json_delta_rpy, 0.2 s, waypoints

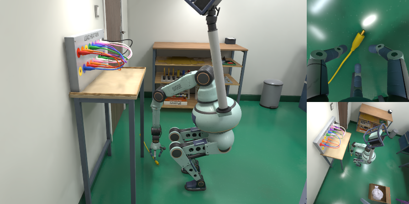R 314 -195 70, 0 -1 -100, 90 44 -1, 56, tips 0 -36 146, 31 18 146, -31 18 146. Base. Camera 273 1530 1245, 4 -93 -36, -100 -4 1

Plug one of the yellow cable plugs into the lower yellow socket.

{"arm": {"position": {"x": 1.5, "y": 5.6, "z": -8.1}, "rotation": {"roll": 0.0, "pitch": -0.4, "yaw": 0.0}, "thumb": {"thumb_x": 0.0, "thumb_y": -0.1, "thumb_z": 0.0}, "index": {"index_x": -0.1, "index_y": 0.3, "index_z": -0.1}, "middle": {"middle_x": 0.1, "middle_y": 0.3, "middle_z": -0.1}}, "base": {"forward": -0.1, "left": 0.0, "turn_left": 0.0}}
